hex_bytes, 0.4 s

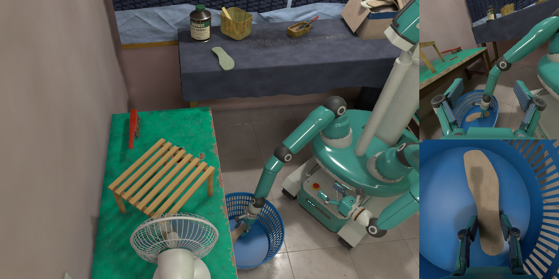R 154 1720 883, -37 90 -23, -53 0 85, 46. L 471 1170 784, -60 7 80, 78 27 56, 96. Camera 1752, -1 74 67, 100 1 0

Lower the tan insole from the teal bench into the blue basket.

8047FF820809809819981800800800800800800000
